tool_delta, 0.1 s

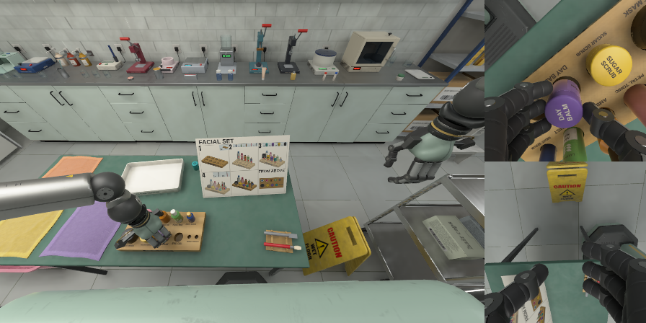R 459 388 290, 0 100 1, 3 1 -100, 36, tips 0 -28 145, 23 26 146, 0 26 146, -23 26 146. L -320 657 189, 1 100 0, -73 1 69, 36, tips 0 26 145, 23 -22 146, 0 -27 147, -23 -22 146. Base. Camera 744, 0 77 64, 100 0 0

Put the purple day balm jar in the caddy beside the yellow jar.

R500500500500500500500t500500500i500500500m500499500r500499500 L500502505502498500484t500497500i500499500m500506499r500499500 B500500500
